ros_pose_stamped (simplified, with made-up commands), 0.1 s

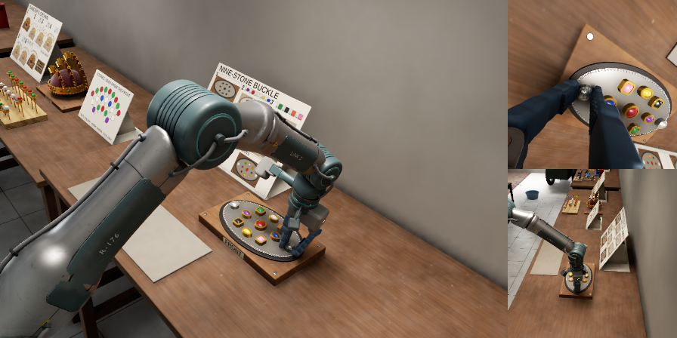R 671 -77 50, 0 19 -98, 0 98 19, 24. Base. Camera -77 -452 785, 71 46 -54, 58 -81 7
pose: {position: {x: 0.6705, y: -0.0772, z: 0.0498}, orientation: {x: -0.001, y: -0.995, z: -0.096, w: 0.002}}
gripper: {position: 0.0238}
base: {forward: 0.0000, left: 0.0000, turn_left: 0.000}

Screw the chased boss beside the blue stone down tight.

pose: {position: {x: 0.6754, y: -0.0784, z: 0.0485}, orientation: {x: -0.233, y: -0.968, z: -0.093, w: -0.022}}
gripper: {position: 0.0116}
base: {forward: 0.0001, left: -0.0001, turn_left: 0.000}
